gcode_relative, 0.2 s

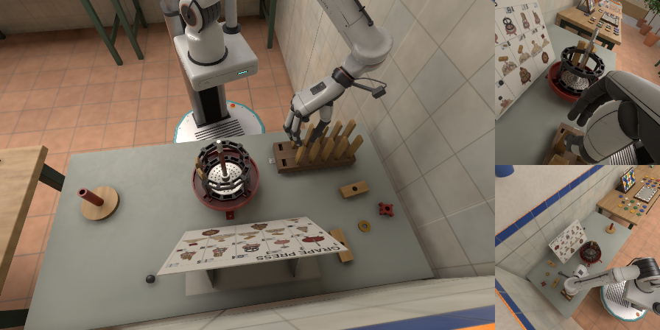R 618 150 187, 24 -8 -97, -27 -96 1, 25, tips 21 43 176, 34 89 178, 9 89 178, -14 57 93, -31 56 84. Base. Camera 945 -193 806, -44 19 -88, 39 92 0

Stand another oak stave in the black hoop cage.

G91 G1 X-1.2 Y-0.9 Z-15.4 A0.4 B-0.1 C-0.5 S15.9
M100 (thumb) -0.1 4.6 0.0
M100 (index) 0.0 -6.0 0.0
M100 (middle) 0.0 -4.2 0.0
